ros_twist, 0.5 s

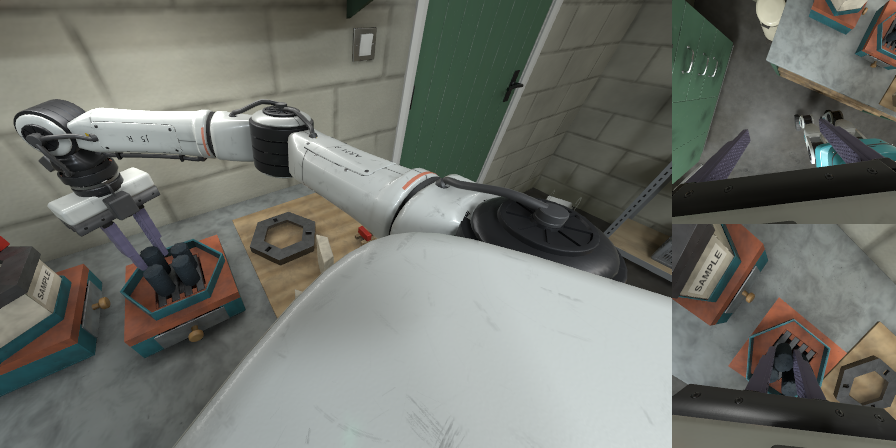R 602 -203 960, 0 0 -100, -2 -100 0, 32. L 348 310 1255, 0 0 -100, 0 -100 0, 128. Base. Head -62 41. Camera 109 -74 1350, 35 -66 -66, -88 -47 0

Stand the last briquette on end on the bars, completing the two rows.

right_twist: {linear: {x: 0.000, y: 0.000, z: -0.020}, angular: {x: -0.02, y: -0.01, z: 0.00}}
right_gripper: {position: 0.026}
left_twist: {linear: {x: 0.000, y: 0.000, z: 0.000}, angular: {x: 0.00, y: 0.00, z: 0.00}}
left_gripper: {position: 0.128}
cmd_vel: {linear: {x: 0.000, y: 0.000}, angular: {z: 0.000}}
head: {pan: 0.00, tilt: 0.00}
